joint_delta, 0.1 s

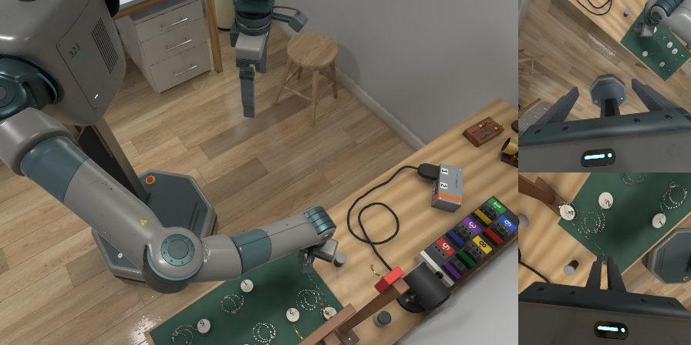R joints 74 30 -99 67 -97 68 -39, 708 -255 821, 0 0 -100, -98 20 0, 12. L joints 110 14 -86 99 -70 95 -93, 522 -25 1250, 0 0 -100, 0 -100 0, 128. Torso joints 807. Camera 642 -597 1849, -10 51 -86, 98 19 -1

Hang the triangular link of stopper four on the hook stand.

R530498505465523533345497
